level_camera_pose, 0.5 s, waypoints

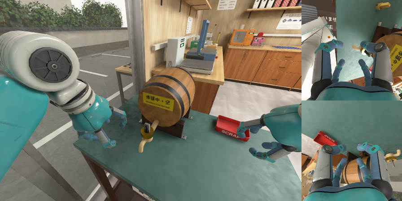R 260 237 182, -2 92 40, -88 -21 42, 40, tips 0 -26 123, 27 0 123, 0 27 123, -27 0 123. L -116 239 215, 14 95 29, -44 -20 88, 58, tips 0 36 123, 35 0 123, 0 -35 123, -35 0 123. Base. Head 2 34. Camera 453, 0 55 84, 100 0 0
R565559295498592540412479542040t500500500i500500500m500500500r500500500 L471560304514595529456480588058t500500500i500500500m500500500r500500500 B500500500 E500500

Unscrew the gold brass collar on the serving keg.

R564560299498592539412480542040t500499501 L485562315506599511515488598058
